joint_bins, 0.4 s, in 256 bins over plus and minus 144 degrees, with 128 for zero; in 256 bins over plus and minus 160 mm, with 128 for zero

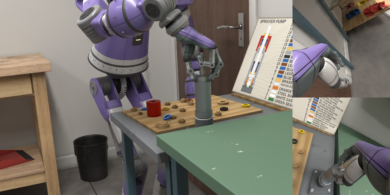R joints 88 36 -42 59 78 -74 -41, 649 -249 938, 0 -1 -100, 65 76 -1, 30, tips 14 25 124, 24 70 125, 6 70 125, -10 40 66. L joints 17 30 -59 47 -92 -26 152, 197 276 435, 0 0 -100, -100 1 0, 34, tips 15 -22 124, 21 -72 125, 4 -71 126, -12 -72 122. Torso joints 431. Base. Camera 1365 -990 1121, -78 59 -22, 62 78 -7

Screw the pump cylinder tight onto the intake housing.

124 131 124 145 101 128 183 31 129 141 124 127 120 126 127 121 126 128 128 125 128 128 128 128 128 128 128 91 128 128 128 128 128 128 128 128 128 128 128 128 128 128 128 128
